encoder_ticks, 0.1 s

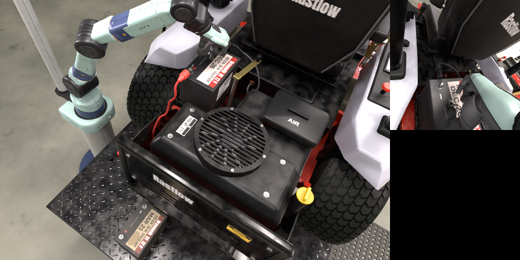R joints 3 29 34 30 -1 91 -26, 570 180 1317, 0 0 -100, 66 75 0, 21, tips 16 22 106, 17 72 108, 6 43 74, -10 40 66, -21 39 59. Camera 859 -480 1929, -23 50 -83, 84 54 9
2078,2378,2435,2391,2041,3083,1757,21,16,22,106,17,72,108,6,43,74,-10,40,66,-21,39,59

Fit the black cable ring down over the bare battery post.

2041,2373,2411,2346,2020,3109,1853,21,16,21,107,17,72,108,6,43,74,-10,40,66,-21,39,59
